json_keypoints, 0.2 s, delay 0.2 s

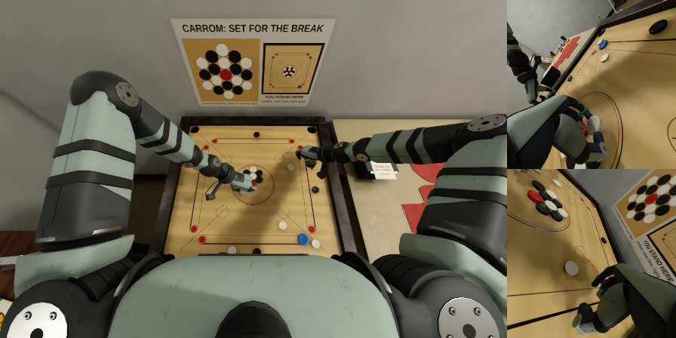R 497 -212 21, 1 0 -100, 74 68 0, 20, tips 14 16 90, 14 62 91, 5 36 62, -8 34 55. L 372 36 20, 0 0 -100, 3 100 0, 15, tips 14 -20 91, 15 -58 91, 6 -37 55, -8 -35 49. Base. Head 0 62. Camera 119 -2 682, 47 0 -88, 0 -100 0
{"right": {"points": [496.1, -211.8, 140.5, 481.9, -225.7, 20.5, 511.8, -198.4, 20.6], "thumb": [14.0, 16.3, 90.4], "index": [13.7, 62.5, 91.4], "middle": [5.5, 36.2, 62.4], "ring": [-8.1, 33.7, 55.5]}, "left": {"points": [371.5, 35.8, 140.3, 372.3, 53.3, 20.3, 371.2, 18.5, 20.3], "thumb": [13.7, -19.9, 90.6], "index": [14.5, -58.0, 91.5], "middle": [5.6, -36.6, 54.8], "ring": [-8.2, -34.8, 48.9]}, "base": [0.0, 0.0, 0.000], "head": [-0.001, 1.082]}

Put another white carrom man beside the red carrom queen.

{"right": {"points": [505.2, -239.1, 130.5, 491.4, -254.3, 10.6, 520.0, -226.1, 10.5], "thumb": [14.5, 16.7, 90.4], "index": [13.7, 62.6, 91.4], "middle": [5.5, 36.3, 62.2], "ring": [-8.2, 33.9, 54.9]}, "left": {"points": [384.7, 27.2, 129.6, 384.8, 36.5, 9.5, 384.7, 16.3, 9.6], "thumb": [13.9, -23.0, 89.4], "index": [15.1, -54.0, 90.2], "middle": [5.6, -36.6, 55.6], "ring": [-8.2, -34.3, 49.5]}, "base": [-0.1, 0.0, 0.000]}
